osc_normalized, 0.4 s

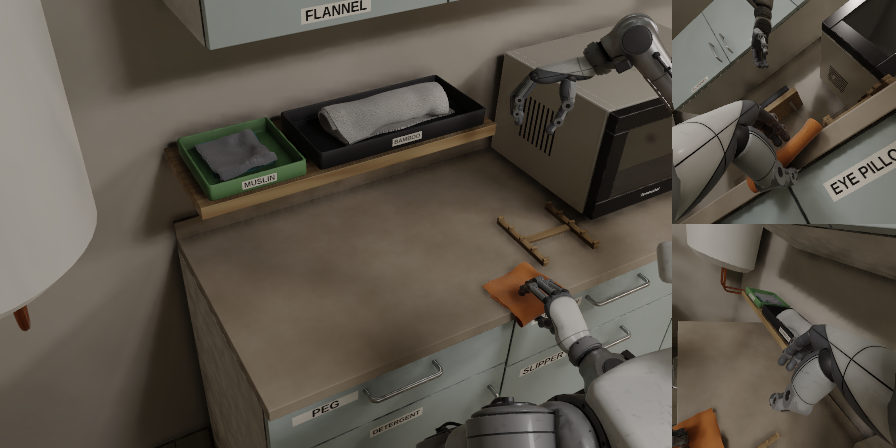R 748 -107 333, -10 27 -96, 56 81 17, 46, tips 13 20 134, 25 81 135, 6 82 135, -11 82 132. L 585 -89 0, 84 18 -51, -50 -10 -86, 44, tips 14 -22 133, 25 -82 135, 7 -82 135, -11 -82 131. Base. Camera -330 543 996, 78 -18 -61, -23 -97 -1

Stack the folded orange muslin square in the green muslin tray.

[0.000, 0.000, 0.000, 0.000, 0.000, 0.000, 0.12, 0.000, 0.000, 0.000, 0.000, 0.000, 0.000, 0.000, 0.000, 0.000, 0.000, 0.000, 0.000, -0.018, -0.001, 0.022, -0.007, 0.044, -0.001, 0.33, 0.005, -0.015, 0.002, 0.000, 0.034, 0.000, 0.000, 0.039, 0.002, 0.000, 0.038, 0.000, 0.000, 0.000, 0.000]
